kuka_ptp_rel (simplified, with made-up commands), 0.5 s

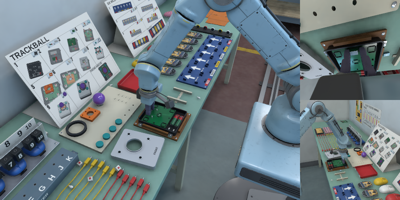R joints -16 42 -1 109 -8 34 6, 532 129 32, 0 -1 -100, 1 -100 1, 22. Torso joints 499. Camera 218 753 680, 34 -68 -65, -90 -44 0

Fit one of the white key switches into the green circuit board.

PTP_REL {A1 -0.74, A2 -1.55, A3 -0.30, A4 -0.57, A5 -0.44, A6 2.51, A7 0.16}
